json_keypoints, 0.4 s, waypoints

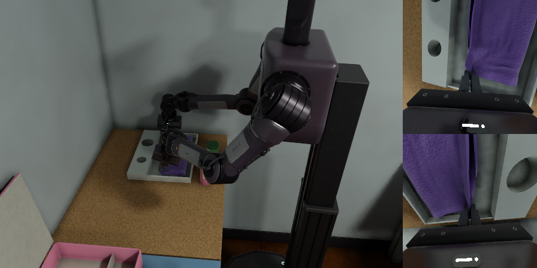R 536 -385 36, 4 -20 -98, 100 8 2, 5. L 513 -138 35, 32 -19 -93, -95 -11 -30, 4. Base. Camera 155 988 993, 14 -82 -55, -99 -17 1
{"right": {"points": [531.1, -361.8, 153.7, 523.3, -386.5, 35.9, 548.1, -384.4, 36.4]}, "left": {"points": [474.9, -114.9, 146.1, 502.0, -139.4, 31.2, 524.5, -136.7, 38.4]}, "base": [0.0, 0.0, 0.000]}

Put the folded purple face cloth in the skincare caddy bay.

{"right": {"points": [537.2, -361.1, 149.1, 530.5, -385.5, 31.4, 550.6, -383.9, 31.6]}, "left": {"points": [479.0, -113.1, 140.8, 508.6, -139.1, 27.0, 527.7, -136.9, 33.3]}, "base": [0.1, 0.0, 0.000]}
